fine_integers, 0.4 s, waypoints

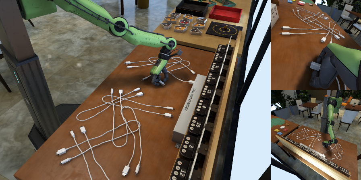R 393 -580 799, 4 -30 -95, -99 14 -8, 14, tips 17 26 106, 17 68 108, 6 44 74, -10 41 66. Base. Camera -332 -1143 1536, 52 55 -65, 73 -68 1
39305,-57995,79907,19127,-22379,3824,1433,1663,2648,10626,1741,6788,10793,632,4376,7392,-992,4064,6581,0,0,0

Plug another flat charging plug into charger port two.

39295,-57712,81507,19121,-22374,3810,1448,1656,2644,10626,1756,6857,10780,633,4380,7409,-995,4064,6592,-6,0,1
